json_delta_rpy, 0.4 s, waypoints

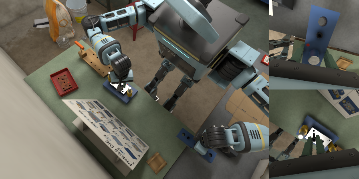R 421 -101 136, -1 -1 -100, 82 -58 0, 12. L 360 387 85, 1 0 -100, 99 11 1, 56. Base. Camera 690 226 938, -34 -29 -89, -72 70 4

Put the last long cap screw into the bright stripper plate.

{"right": {"position": {"x": -1.7, "y": -0.9, "z": -22.5}, "rotation": {"roll": 0.1, "pitch": -0.1, "yaw": -0.2}, "grip": 0.08}, "left": {"position": {"x": -0.6, "y": -1.1, "z": 9.2}, "rotation": {"roll": 0.0, "pitch": -0.1, "yaw": 0.0}, "grip": 0.42}, "base": {"forward": 0.1, "left": 0.1, "turn_left": 0.0}}
